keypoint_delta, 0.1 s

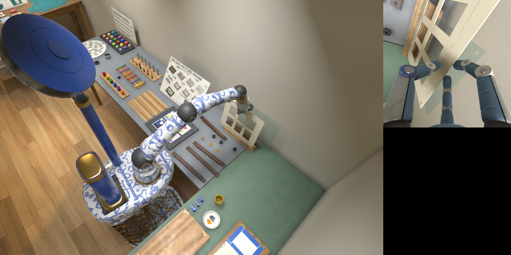R 337 1087 939, 33 89 30, 66 -45 60, 29, tips 0 -22 146, 19 11 147, -20 12 146. Base. Camera 2186, 0 81 59, 100 0 0

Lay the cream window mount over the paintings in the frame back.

R499509499504498504496503496t500501500i499500500m501499500 B500500500
